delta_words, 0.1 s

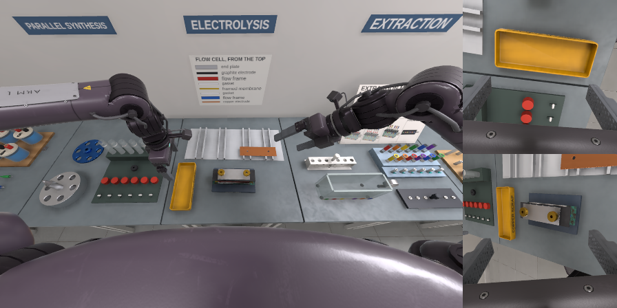R 186 393 294, -60 78 16, 80 59 11, 110. L -214 490 276, 0 100 0, 6 0 -100, 110. Base. Head 0 57. Camera 1546, 0 84 54, 100 0 0

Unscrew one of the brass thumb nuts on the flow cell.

R left 51 down 8 near 1 tipnear 4 ccw 4 tipleft 2 L right 0 tipaway 0 B500500500 E500499
